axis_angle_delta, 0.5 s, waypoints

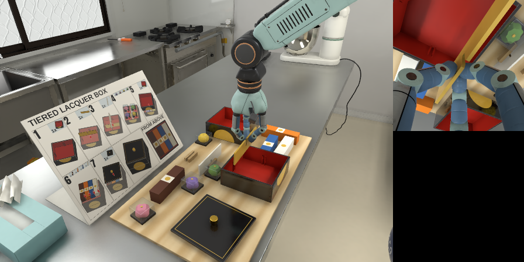R 432 -103 138, -1 -8 -100, 98 -21 1, 1, tips 0 -10 147, 6 5 146, -6 5 146. Base. Camera 317 577 553, 32 -80 -50, -94 -35 -4

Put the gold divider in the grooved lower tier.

position: -3.2 0.6 -1.1; rotation: -0.43 0.90 -0.03 1.0; gripper: 0.0; thumb: 0.0 1.2 -0.6; index: -1.2 -0.9 -0.8; middle: 1.0 -1.0 -0.8
base: 0.0 0.0 0.0
